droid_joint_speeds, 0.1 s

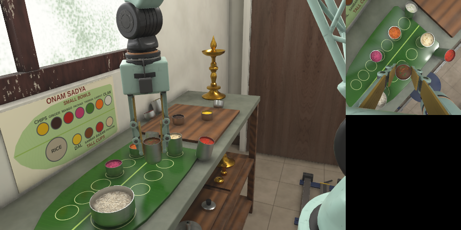R joints 16 23 132 -2 25 44, 542 -150 108, 0 -2 -100, -85 -53 1, 51. Torso joints 27. Base. Camera 147 457 456, 44 -83 -34, -89 -45 -5

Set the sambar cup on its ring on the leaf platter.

[-0.03, 0.16, 0.08, -0.01, -0.25, 0.09, 0.77, 0.000, 0.000, 0.000, 0.00]
